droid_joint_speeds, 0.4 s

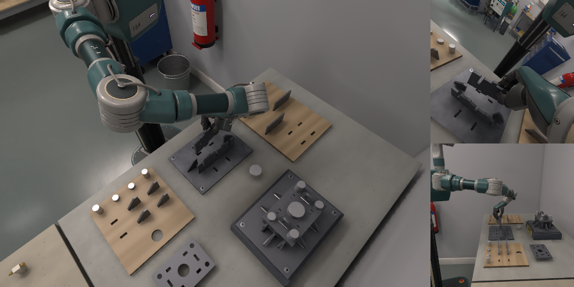R joints 86 30 -103 81 -61 104 56, 453 -122 973, -8 -11 -99, -100 5 8, 0, tips 16 40 124, 25 54 125, 4 54 125, -10 43 55, -22 42 51. Torso joints 771. Base. Camera 730 -512 1641, -30 44 -84, 85 53 -2

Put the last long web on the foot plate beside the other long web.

[0.04, 0.10, -0.41, 0.04, 0.20, -0.49, 0.06, 1.00, -0.002, 0.000, 0.000, 0.000, 0.000, 0.000, 0.000, 0.000, 0.000, 0.000, 0.000, 0.000, 0.000, 0.000, 0.000, -0.002, 0.000, 0.000, 0.000]
